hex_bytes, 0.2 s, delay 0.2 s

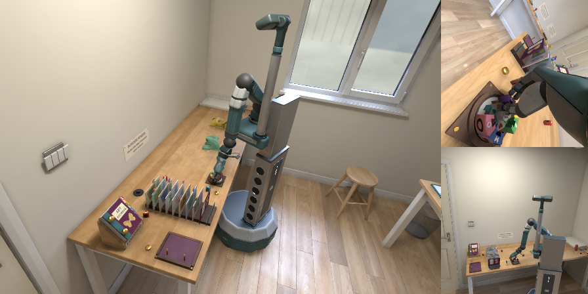R 51 922 1097, -24 97 9, -30 2 -95, 19, tips 15 29 124, 21 63 125, 4 63 125. Base. Camera 967, 5 53 84, 100 -9 0

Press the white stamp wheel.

7FE80E7FF800800800C03800800800800800800800800800800800800
